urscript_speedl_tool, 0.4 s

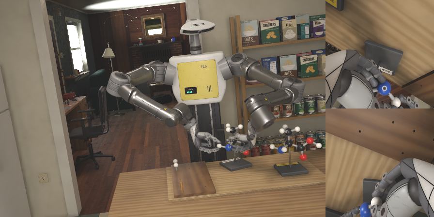R 193 519 1636, 93 30 -23, -28 95 10, 11, tips 16 36 133, 25 65 135, 5 63 134, -11 45 63. L 252 509 1600, -80 22 56, -49 -78 -40, 42, tips 14 -25 134, 27 -81 136, 6 -85 136, -11 -44 72. Base. Camera 648, -2 19 98, 99 12 0

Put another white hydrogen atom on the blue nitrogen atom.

speedl(in_tool([-0.001, -0.001, 0.005, 0.00, 0.00, 0.00]), a=5) # right
rq_move(254) # right
set_thumb([0.000, 0.000, 0.002]) # right
set_index([0.000, 0.000, 0.000]) # right
set_middle([0.000, 0.000, 0.000]) # right
set_ring([0.000, 0.004, -0.007]) # right
speedl(in_tool([0.000, 0.001, 0.005, 0.00, 0.00, 0.00]), a=5) # left
rq_move(192) # left
set_thumb([0.000, 0.000, 0.000]) # left
set_index([-0.001, 0.009, 0.000]) # left
set_middle([0.001, 0.018, -0.003]) # left
set_ring([0.000, 0.000, 0.000]) # left
set_base([0.000, 0.000, 0.000])
